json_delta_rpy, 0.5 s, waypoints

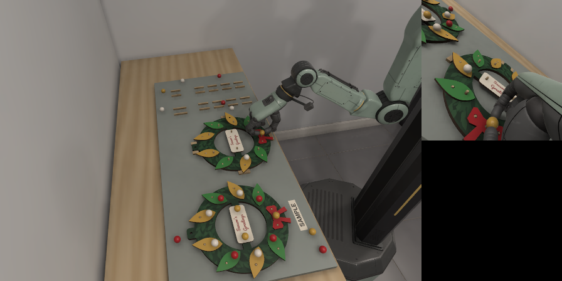R 473 146 896, 2 1 -100, 88 47 2, 6, tips 22 38 128, 24 73 130, 8 54 76, -14 52 68. Base. Camera 410 901 1636, 23 -65 -72, -95 -30 -3

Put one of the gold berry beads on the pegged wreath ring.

{"arm": {"position": {"x": 0.0, "y": 1.0, "z": -4.4}, "grip": 0.00, "thumb": {"thumb_x": 0.3, "thumb_y": 2.6, "thumb_z": -1.0}, "index": {"index_x": -0.1, "index_y": -2.4, "index_z": -1.2}, "middle": {"middle_x": 0.0, "middle_y": 0.0, "middle_z": -0.1}, "ring": {"ring_x": 0.0, "ring_y": 0.1, "ring_z": 0.0}}}
